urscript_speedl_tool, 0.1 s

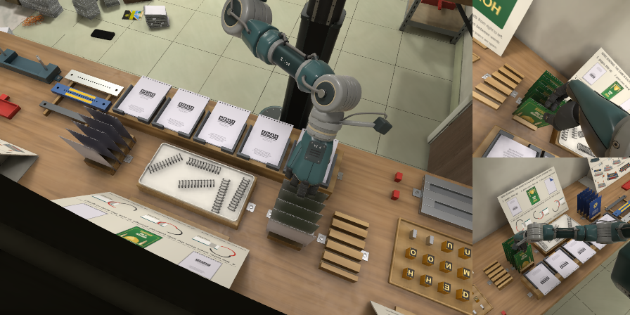R 168 647 299, 1 100 4, -38 4 -93, 10, tips 15 34 125, 23 59 125, 6 59 125, -10 40 66, -21 39 60. Base. Camera 817, 1 87 49, 100 -1 0

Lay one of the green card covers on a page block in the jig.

speedl(in_tool([-0.001, -0.019, 0.036, 0.00, 0.00, 0.00]), a=5)
rq_move(228)
set_thumb([0.000, 0.000, 0.000])
set_index([0.000, 0.000, 0.000])
set_middle([0.000, 0.000, 0.000])
set_ring([0.000, 0.000, 0.000])
set_little([0.000, 0.000, 0.000])
set_base([0.000, 0.000, 0.00])
